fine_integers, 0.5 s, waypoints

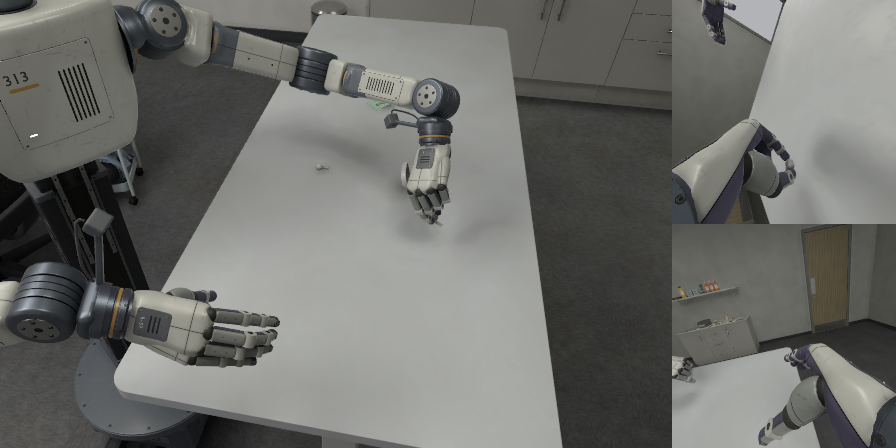R 619 17 195, -4 79 -61, 96 20 20, 96, tips 15 -12 123, 21 106 124, 4 106 125, -13 107 122, -28 104 102. L 582 485 68, 37 16 -91, -28 96 5, 5, tips 15 -33 124, 16 -60 124, 7 -45 63, -10 -43 56, -22 -41 51. Base. Camera 1022 -174 745, -55 49 -68, 67 75 1
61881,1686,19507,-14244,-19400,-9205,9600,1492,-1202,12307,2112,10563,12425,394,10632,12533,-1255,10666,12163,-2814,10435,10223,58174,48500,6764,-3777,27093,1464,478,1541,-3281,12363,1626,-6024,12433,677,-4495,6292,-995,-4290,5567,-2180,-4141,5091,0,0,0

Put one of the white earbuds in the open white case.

61899,1672,19491,-14246,-19403,-9203,9600,1492,-1200,12307,2112,10562,12425,393,10631,12533,-1256,10666,12164,-2814,10434,10224,47652,59331,6444,-9204,28060,3513,0,1601,-4050,12113,1732,-5238,12189,676,-4432,6292,-1008,-4319,5546,-2113,-4055,5154,3,-4,0
